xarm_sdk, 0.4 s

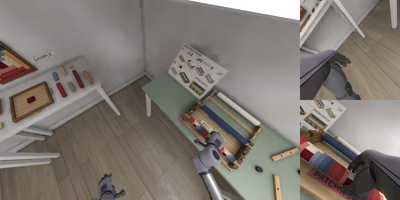R 259 -430 872, 16 -26 -95, 48 -82 30, 34, tips 15 21 124, 23 70 125, 5 70 125, -12 43 56, -28 40 50. L 84 265 753, -25 5 -97, -87 -45 20, 96, tips 15 12 123, 26 -105 124, 5 -106 125, -16 -106 122, -40 -102 103. Base. Camera 224 -10 1597, 47 -7 -88, -16 -99 0
right.set_servo_cartesian([259.1, -430.2, 872.1, 162.3, -0.7, 30.4])
right.set_gripper_position(298)
right.move_thumb(15.0, 21.1, 124.2)
right.move_index(22.5, 69.8, 125.3)
right.move_middle(5.0, 69.8, 125.2)
right.move_ring(-11.8, 42.7, 55.8)
right.move_little(-27.7, 39.9, 50.4)
left.set_servo_cartesian([84.1, 265.4, 752.9, 168.1, 9.4, -64.3])
left.set_gripper_position(850)
left.move_thumb(15.0, 12.0, 123.1)
left.move_index(25.9, -105.4, 124.4)
left.move_middle(5.0, -106.2, 125.3)
left.move_ring(-16.1, -106.4, 121.7)
left.move_little(-39.7, -102.0, 103.2)
base.move(0.0, 0.0, 0.0)

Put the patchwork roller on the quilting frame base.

right.set_servo_cartesian([259.1, -430.2, 867.1, 162.3, -0.8, 30.4])
right.set_gripper_position(167)
right.move_thumb(18.0, 49.3, 116.0)
right.move_index(21.6, 56.3, 121.0)
right.move_middle(5.0, 55.3, 120.2)
right.move_ring(-11.6, 42.8, 55.7)
right.move_little(-27.3, 39.2, 50.9)
left.set_servo_cartesian([84.2, 265.2, 752.9, 168.1, 9.4, -64.3])
base.move(0.0, -0.1, 0.0)
